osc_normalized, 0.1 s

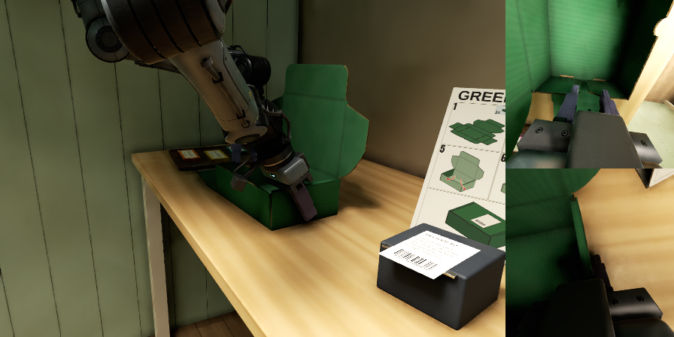R 418 -115 27, 47 -4 -88, 4 -100 7, 17. L 398 127 86, -10 0 -100, -99 -4 10, 41. Base. Camera 12 -723 322, 41 87 -28, 90 -43 0

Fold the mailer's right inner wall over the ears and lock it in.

[0.001, 0.000, -0.013, 0.003, 0.004, -0.004, 0.70, 0.000, 0.000, 0.000, 0.000, 0.000, 0.000, 0.10, 0.000, 0.000, 0.000]
